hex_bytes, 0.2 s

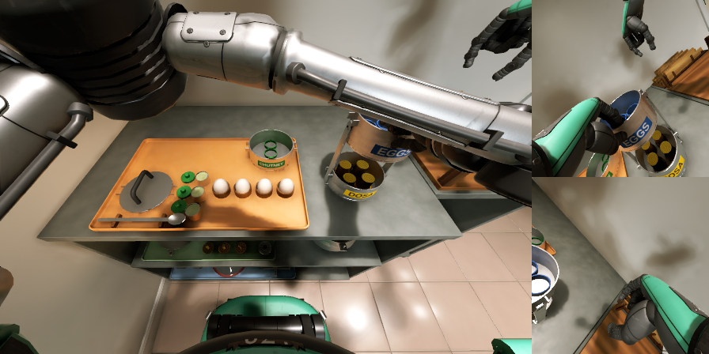R 446 145 400, 0 100 0, -26 0 97, 29, tips 15 16 124, 15 77 125, 6 43 74, -10 40 66, -22 39 59. L 243 217 255, 7 91 41, -18 42 -89, 0, tips 15 -42 123, 23 -53 125, 6 -54 125, -10 -43 56, -22 -42 51. Base. Head 0 42. Camera 1244, 0 79 62, 100 0 0

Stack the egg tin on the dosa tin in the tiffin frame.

800800800800800800B1E8008008008008008008008008008008008008008008007FC8618D8800800800FFF800800800800800800800800800800800800800800800800800800800800
